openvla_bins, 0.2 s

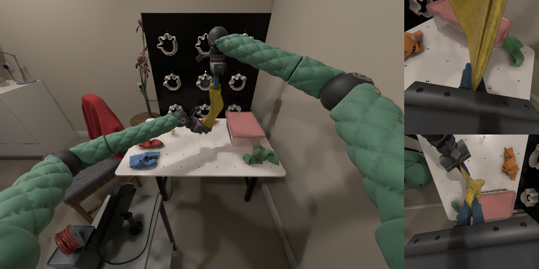R 70 -246 754, 1 80 60, -10 -60 80, 6. L 43 -32 890, 77 24 59, 39 55 -74, 4. Base. Head 2 36. Camera 636, 0 -80 -60

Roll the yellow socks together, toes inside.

128 128 128 128 128 128 16 128 128 128 138 133 136 0 128 128 128 128 128
